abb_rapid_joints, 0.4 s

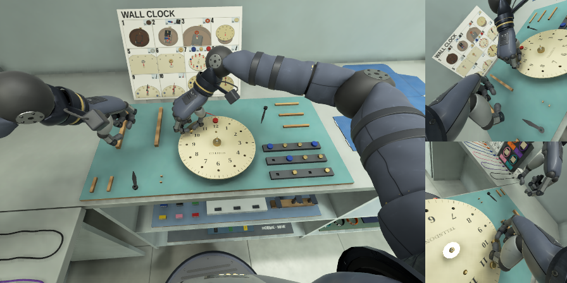R joints 82 23 -88 81 114 -65 -58, 514 7 57, 0 0 -100, -31 95 0, 2, tips 18 34 106, 19 57 108, 7 45 63, -10 43 56, -22 41 51. L joints 77 62 -71 131 66 -71 42, 455 167 139, 0 0 -100, -88 48 0, 11, tips 17 -29 107, 18 -65 108, 7 -44 74, -10 -41 66, -21 -39 60. Torso joints 676. Camera 123 -10 518, 59 -8 -80, -13 -99 0
T_ROB_R: MoveAbsJ [81.6,23.5,-88.5,80.9,113.6,-64.9,-58.4], vmax, fine, tool0;
T_ROB_R: g_MoveTo 2.1;
T_ROB_R: Set_thumb [17.8,34.1,106.1];
T_ROB_R: Set_index [18.6,57.0,108.1];
T_ROB_R: Set_middle [6.8,45.3,62.8];
T_ROB_R: Set_ring [-10.0,43.2,55.7];
T_ROB_R: Set_little [-21.8,41.4,51.0];
T_ROB_L: MoveAbsJ [76.6,61.8,-70.7,131.2,66.3,-71.2,41.6], vmax, fine, tool0;
T_ROB_L: g_MoveTo 10.7;
T_ROB_L: Set_thumb [17.4,-28.7,106.6];
T_ROB_L: Set_index [17.7,-65.1,107.6];
T_ROB_L: Set_middle [6.5,-43.5,73.9];
T_ROB_L: Set_ring [-9.8,-40.5,66.0];
T_ROB_L: Set_little [-21.2,-38.9,59.6];
Set_torso [675.5];

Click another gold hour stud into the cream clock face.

T_ROB_R: MoveAbsJ [81.0,23.4,-88.6,80.6,113.3,-64.6,-58.7], vmax, fine, tool0;
T_ROB_R: g_MoveTo 0.0;
T_ROB_R: Set_thumb [18.8,44.0,100.7];
T_ROB_R: Set_index [20.6,46.3,102.0];
T_ROB_R: Set_middle [6.8,44.5,62.4];
T_ROB_R: Set_ring [-10.1,43.5,55.5];
T_ROB_R: Set_little [-21.1,40.5,51.8];
T_ROB_L: g_MoveTo 11.0;
T_ROB_L: Set_thumb [18.0,-28.5,106.6];
T_ROB_L: Set_index [17.7,-65.3,107.7];
T_ROB_L: Set_middle [6.5,-43.5,74.0];
T_ROB_L: Set_ring [-9.9,-40.3,65.6];
T_ROB_L: Set_little [-20.9,-38.8,59.7];
